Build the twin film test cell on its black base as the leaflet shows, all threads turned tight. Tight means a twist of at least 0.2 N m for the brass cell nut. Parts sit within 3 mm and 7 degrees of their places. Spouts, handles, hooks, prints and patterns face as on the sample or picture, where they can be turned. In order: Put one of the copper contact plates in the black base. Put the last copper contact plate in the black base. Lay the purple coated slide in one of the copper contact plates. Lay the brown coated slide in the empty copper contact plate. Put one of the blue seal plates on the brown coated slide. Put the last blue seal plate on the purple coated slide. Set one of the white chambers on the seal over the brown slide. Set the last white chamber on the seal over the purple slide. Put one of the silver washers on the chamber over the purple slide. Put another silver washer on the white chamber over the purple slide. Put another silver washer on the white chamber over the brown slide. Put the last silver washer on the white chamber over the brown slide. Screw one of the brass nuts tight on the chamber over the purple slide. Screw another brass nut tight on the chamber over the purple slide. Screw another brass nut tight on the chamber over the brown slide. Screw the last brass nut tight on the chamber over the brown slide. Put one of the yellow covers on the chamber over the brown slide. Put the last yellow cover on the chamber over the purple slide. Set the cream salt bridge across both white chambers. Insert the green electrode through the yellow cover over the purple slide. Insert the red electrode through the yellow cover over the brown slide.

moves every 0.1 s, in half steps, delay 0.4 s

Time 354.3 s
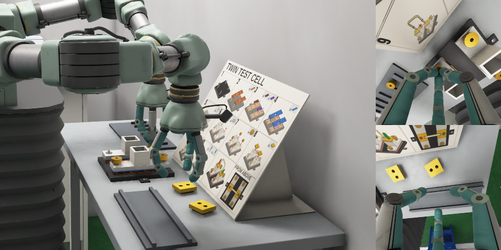C516 R503606553500600501467501405055t500465646i531517647m469518647e464541495 L484615638500600500491500400004t500511647i508495646m492496646e451531695

L497510503501640502500i509497504
L497510503500632500500m493492504
L497510503500592500500i509497504
L497510503500546500500
Lt500499500
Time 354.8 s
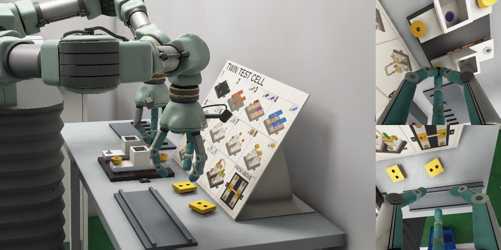C516 R503606553500600501467501405055t500465646i531517647m469518647e464541495 L484615638500600500406500465005t500511646i509496646m492495646e450529694

Li509496504m492493504
hold
Lm492494504
L498500501
L498492501500494503500m492495504
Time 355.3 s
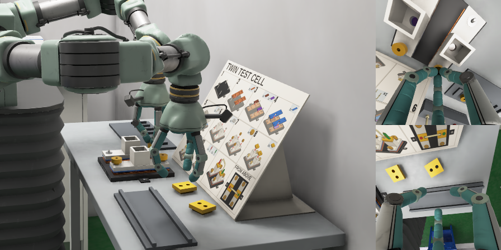C516 R503606553500600501467501405055t500465646i531517647m469518647e464541495 L484615638500600500401500515006t500511647i509495646m492493646e450528693

L498490501498452501500i508496504
L496494501500406500500m500502500
L496496501500374500500i496501498m505505497
L496496501500364500500t500501500i493503497m506505497
L497496503500362500500i492503496
L497496503500362500500i495502498m502502499
L498498501500362500500
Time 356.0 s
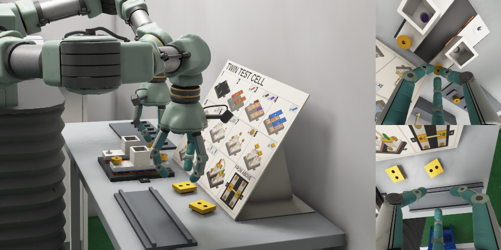C516 R503607553500600501467500405055t500465646i531517647m469518647e464542495 L484614638500600500401500487017t500510646i518491650m484489650e450528694

L497498500500362500500
L496498501502362499500
L496498501502362499500
L497498503500362500500
L497498503500360500500
